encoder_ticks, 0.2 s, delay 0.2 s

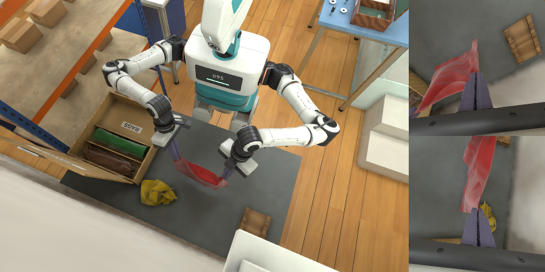R joints 108 25 -79 90 -82 91 -19, 507 -45 1096, 24 20 -95, 97 -9 23, 2. L joints 108 39 -79 93 -82 97 -150, 513 162 1095, 23 -13 -96, 45 89 -1, 2. Torso joints 329. Base. Camera 752 183 1983, -37 -16 -91, -35 94 -2
3273,2334,1145,3073,1112,3088,1833,2,3271,2495,1147,3106,1119,3152,336,2,329,0,0,2048

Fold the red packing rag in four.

3273,2307,1129,3067,1061,3058,1851,0,3264,2536,1144,3125,1070,3123,310,1,329,0,0,2048
